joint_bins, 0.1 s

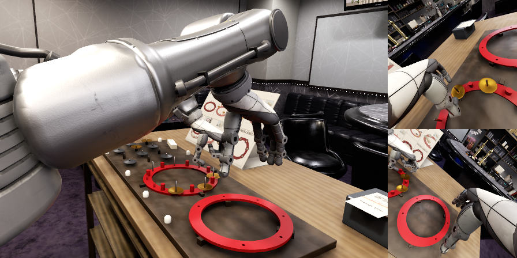R joints 59 89 -40 99 -91 69 -162, 602 -385 191, 0 0 -100, 98 17 0, 104, tips 9 -10 133, 25 112 135, 7 113 135, -11 113 131. L joints 89 34 -84 93 65 -50 61, 713 -81 59, -6 -12 -99, -87 50 -1, 27, tips 15 -21 122, 17 -81 123, 7 -47 80, -11 -43 71. Torso joints 584. Camera 283 -794 376, 44 87 -24, 89 -45 3

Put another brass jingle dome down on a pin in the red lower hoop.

128 128 128 128 128 128 128 255 128 128 128 128 128 128 128 128 128 128 128 128 127 139 130 140 127 127 129 66 128 128 128 128 128 128 128 128 128 128 128 128 128
